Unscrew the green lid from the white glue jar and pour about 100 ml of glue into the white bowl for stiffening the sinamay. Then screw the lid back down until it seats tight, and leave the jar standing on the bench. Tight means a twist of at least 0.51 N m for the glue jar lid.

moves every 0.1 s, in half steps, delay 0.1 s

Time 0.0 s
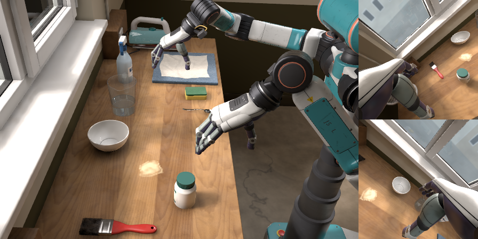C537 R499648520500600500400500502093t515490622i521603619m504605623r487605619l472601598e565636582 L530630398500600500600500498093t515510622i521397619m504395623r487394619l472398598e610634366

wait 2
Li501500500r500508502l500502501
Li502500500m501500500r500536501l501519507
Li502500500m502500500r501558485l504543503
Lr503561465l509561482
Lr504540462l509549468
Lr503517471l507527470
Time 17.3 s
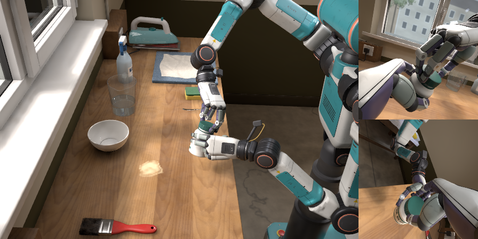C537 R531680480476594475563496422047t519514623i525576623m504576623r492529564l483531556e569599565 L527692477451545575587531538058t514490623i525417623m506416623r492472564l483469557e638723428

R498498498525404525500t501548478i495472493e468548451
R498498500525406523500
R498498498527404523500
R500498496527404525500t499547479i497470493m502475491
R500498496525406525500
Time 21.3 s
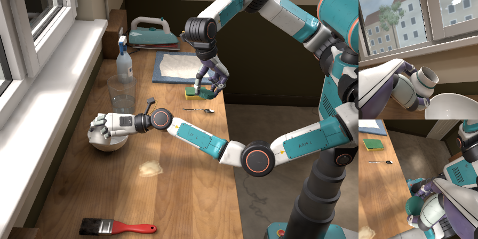C537 R528658496476594477584532544048t516515622i525577623m507578623r492529564l483531556e568597555 L441692486434569530575556536059t515490623i524417623m505416623r492472564l483469557e566683447

L500510502470500507500
L502506502472500507500
L502504500476500505500
L502504502480500505500t505449479i497535494m500530491
L502500502486500504500
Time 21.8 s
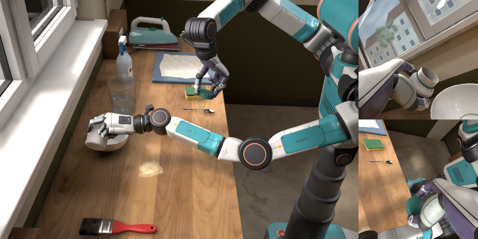C537 R528658496476594477584532544048t516515622i525577623m507578623r492529564l483531556e568597555 L440695486430570511571568519059t515490623i524417623m505416623r492472564l483469557e565682450

L502500502490500502500
hold
hold
hold
hold
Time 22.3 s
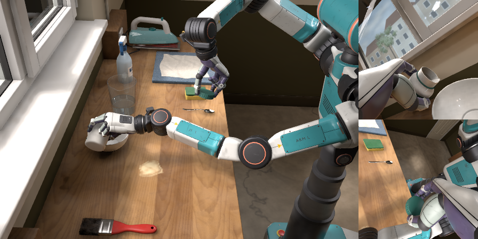C537 R528658496476594477584532544048t516515622i525577623m507578623r492529564l483531556e568597555 L440695486428569505569571514058t515490623i524417623m506417623r492472564l483469557e565682451

hold
L500496500
hold
hold
hold
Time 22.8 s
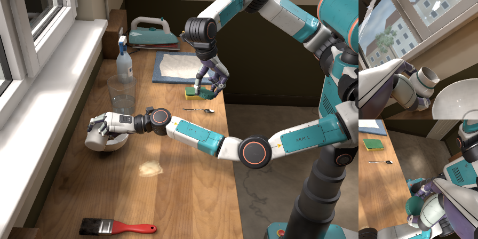C537 R528658496476594477584532544048t516515622i525577623m507578623r492529564l483531556e568597555 L439695486428569505569571514058t515490623i524417623m506417623r492472564l483469557e565681451

L502498498496500500500
L504496498494500502500
L504496500490500504500
L502498502488500504500
L502500504484500503500
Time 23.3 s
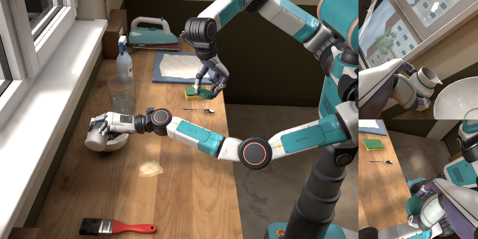C537 R528658496476594477584532544048t516515622i525577623m507578623r492529564l483531556e568597555 L440695486427568502568572511058t515490623i524417623m506417623r492472564l483469557e565682450

L502500504482500503500
L502498504480500505500
L502494504480500505500
L502492504482500505500
L502490504482500505500
